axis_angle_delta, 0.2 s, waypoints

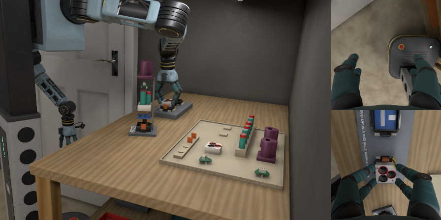R 429 -234 925, 6 -2 -100, 49 -87 5, 39, tips 19 -28 130, 19 28 131, -19 28 131, -19 -28 131. L 182 249 588, 0 0 -100, 0 -100 0, 112, tips 19 66 131, 19 -66 131, -19 -66 131, -19 66 131. Base. Camera -372 -1151 1224, 63 73 -27, 77 -64 5

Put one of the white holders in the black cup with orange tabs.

right position: 0.0 0.0 -0.4; rotation: 0.35 0.94 0.00 3.4; gripper: 2.5; thumb: 0.0 0.9 -0.2; index: 0.0 -1.7 -0.4; middle: 0.0 -1.6 -0.4; ring: 0.0 1.6 -0.4
left position: 0.0 0.0 0.0; rotation: -0.11 -0.99 -0.02 0.1; ring: 0.0 0.0 0.0
base: 0.0 0.0 0.0
